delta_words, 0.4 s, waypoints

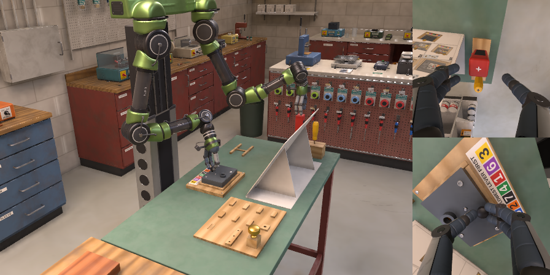R 8 822 1642, 1 100 0, -50 1 87, 13, tips 0 -15 145, 12 15 146, -12 16 146. L 497 647 1953, 3 100 -1, 50 -1 86, 76, tips 0 47 145, 12 -46 146, -12 -46 146. Base. Camera 1760, -1 38 93, 100 3 0

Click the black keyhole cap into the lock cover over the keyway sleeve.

R left 1 down 7 tipleft 1 close 13t500505498i500494498m500497499 L right 0 open 1t500500500i500500500m500499500 B500500500
